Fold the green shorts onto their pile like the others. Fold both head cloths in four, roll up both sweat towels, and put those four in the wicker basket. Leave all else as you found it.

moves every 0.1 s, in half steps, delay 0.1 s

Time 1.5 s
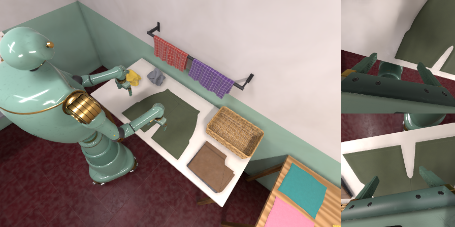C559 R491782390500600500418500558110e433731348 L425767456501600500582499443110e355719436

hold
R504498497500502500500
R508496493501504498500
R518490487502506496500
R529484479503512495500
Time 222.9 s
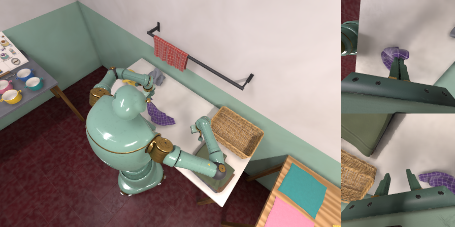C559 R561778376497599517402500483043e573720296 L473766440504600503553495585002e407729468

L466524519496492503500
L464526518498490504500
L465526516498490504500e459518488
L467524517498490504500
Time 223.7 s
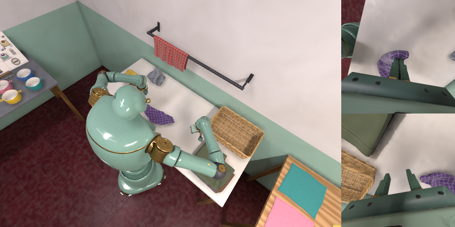C559 R561778376497599517402500483043e573720296 L458778449500600500539500592002e386736462

L468524520502490501500
L468524520502492501500
L468524520500492500500
L467524521500490500500
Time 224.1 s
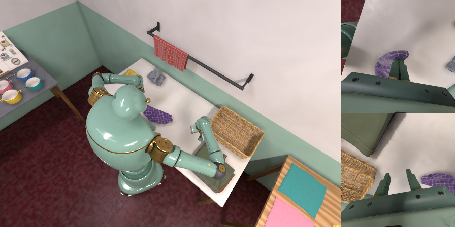C559 R561778376497599517402500483043e573720296 L451783453500600500533500594002e380737459

L465524520500490500500
L468524520500490500500
L468522520500490500500
L468522520500492500500
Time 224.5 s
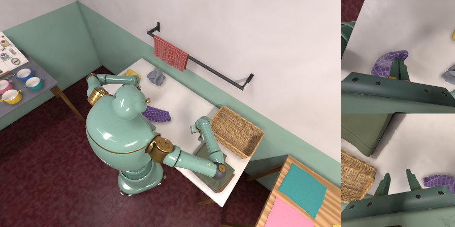C559 R560778376497599517402500483043e573720296 L443790458500600500525500597002e370735455

L473518518501494498500
L479514514502494501500
L487510509502494501500
L491506504
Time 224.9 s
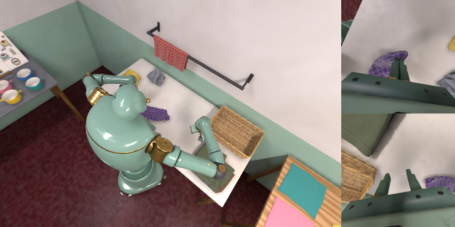C559 R560778376497599517402500483043e573720296 L438794462500600501520500598002e366733454

hold
hold
hold
L500498500498500499500
L501500498
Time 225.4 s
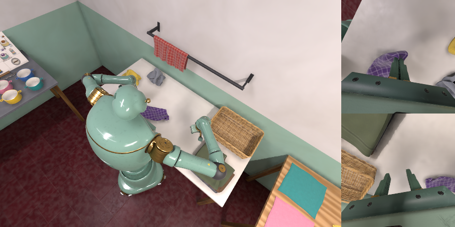C559 R561778376497599517402500483043e573720296 L437794462500600501520499598002e365733454

L502500496 B500502500
L504500496 B500504500
L505500494 B500505500
L509500491 B500506500
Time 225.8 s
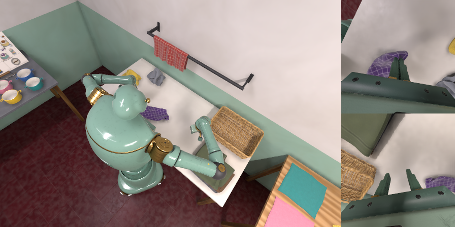C559 R560778377497599517402500483043e572720296 L437794462500600500519500598002e365733454

L513498488 B500508500
L515498488 B500509500
L515500488 B500510500
L517500484 B500512500
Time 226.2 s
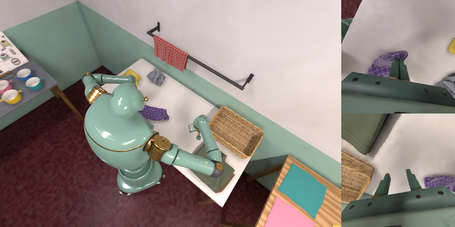C559 R557778379497599517402500483043e568720299 L437794462500600500519500598002e365736458

L518500482 B500513500
L520500483 B500514500
L522498482 B500515500
L523498480 B500515500
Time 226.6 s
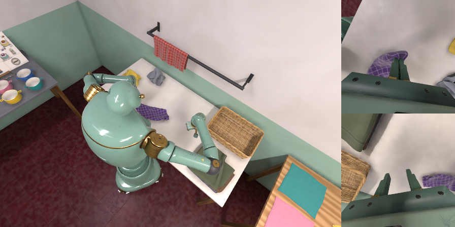C559 R553778382497599517402500483043e565720302 L437794462500600500519500598002e364738461

L524500479 B500516500
L524500479 B500516500
L522500480 B500516500
L524498479 B500516500
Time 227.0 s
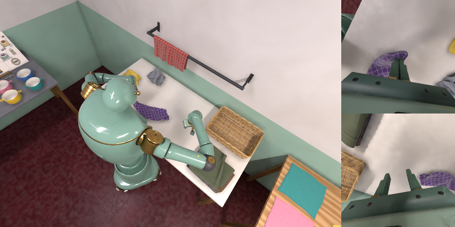C559 R547778388497599517402500483043e558720307 L437794462500600500519500598002e364742468

L524500479e528520498 B500516500
L523500480 B500516500
L521500481 B500515500
L520498483 B500514500
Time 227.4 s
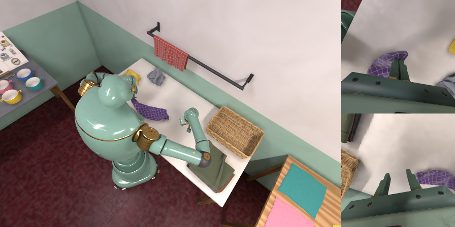C559 R541778392497599517402500483043e553720312 L437794462500600500519500598002e365746472

L521498481 B500513500
L519500485 B500512500
L516500486 B500511500
L513500487 B500510500
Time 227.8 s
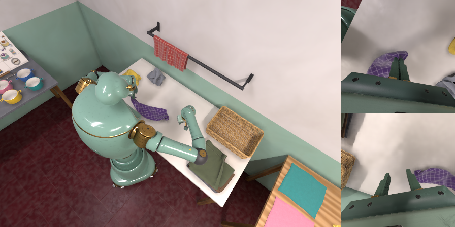C559 R538778395497599517402500483043e550720315 L437794462500600500519500598002e366747475

L513498488 B500508500
L509498491 B500507500
L508500493 B500505500
L504500496 B500503500
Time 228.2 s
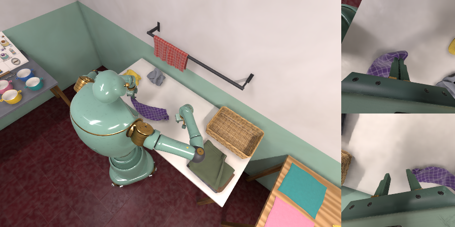C559 R534778398497599517402500483043e546720317 L437794462500600500519500598002e366748478

B500502500
L501498498
hold
hold
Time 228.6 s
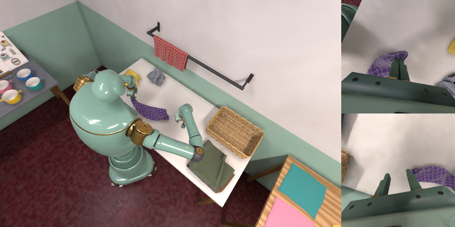C559 R534778398497599517402500483043e546720318 L437794462500600500520500598002e366748479

R500500500500498500500
R500500500500496500500
R498498499498492499500
R498500499498486499500
